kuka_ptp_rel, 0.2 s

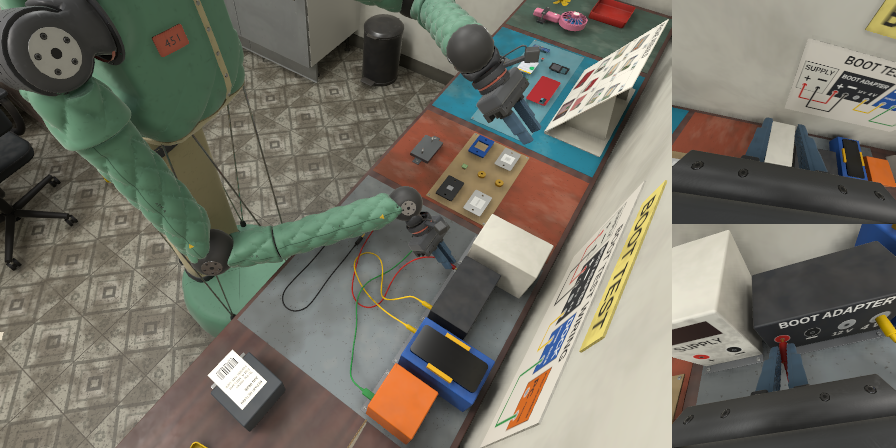R joints 19 1 -44 89 -25 -69 -126, 791 108 56, 75 -7 -66, -9 -100 0, 10. L joints 50 49 -49 121 29 -75 -128, 825 238 439, 80 -6 -59, -8 -100 0, 32. Torso joints 891. Base. Camera 828 -510 1058, -30 47 -83, 85 52 -1

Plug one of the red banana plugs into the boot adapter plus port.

R: PTP_REL {A1 0.13, A2 -0.02, A3 0.03, A4 -0.17, A5 0.07, A6 0.07, A7 -0.01}
R: GRIP(0.1)
